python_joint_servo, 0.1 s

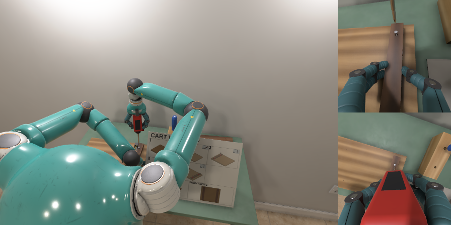R joints 101 37 -70 91 -87 91 -39, 470 -9 214, 4 3 -100, 41 -91 -1, 35, tips 0 -26 145, 12 26 146, -12 26 146. L joints 94 15 -99 109 -131 98 35, 385 -15 39, 57 21 -80, 12 -98 -17, 28, tips 0 22 145, 12 -21 147, -12 -26 146. Torso joints 469. Base. Camera -265 -321 886, 79 16 -60, 23 -97 3
right.servo_j([1.760, 0.651, -1.227, 1.596, -1.522, 1.591, -0.676])
right.gripper.move(0.035)
right.move_thumb(0.000, -0.026, 0.145)
right.move_index(0.012, 0.026, 0.146)
right.move_middle(-0.012, 0.026, 0.146)
left.servo_j([1.646, 0.260, -1.733, 1.910, -2.294, 1.709, 0.610])
left.gripper.move(0.028)
left.move_thumb(0.000, 0.022, 0.145)
left.move_index(0.012, -0.021, 0.147)
left.move_middle(-0.012, -0.026, 0.146)
torso.move(0.469)
base.move(0.000, 0.000, 0.000)

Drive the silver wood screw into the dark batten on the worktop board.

right.servo_j([1.745, 0.644, -1.237, 1.596, -1.540, 1.574, -0.675])
right.gripper.move(0.020)
right.move_thumb(0.000, 0.008, 0.129)
right.move_index(0.012, -0.002, 0.136)
right.move_middle(-0.012, -0.002, 0.136)
left.servo_j([1.640, 0.260, -1.738, 1.905, -2.296, 1.698, 0.608])
left.gripper.move(0.013)
left.move_thumb(0.000, 0.007, 0.141)
left.move_index(0.012, -0.006, 0.141)
left.move_middle(-0.012, -0.014, 0.143)
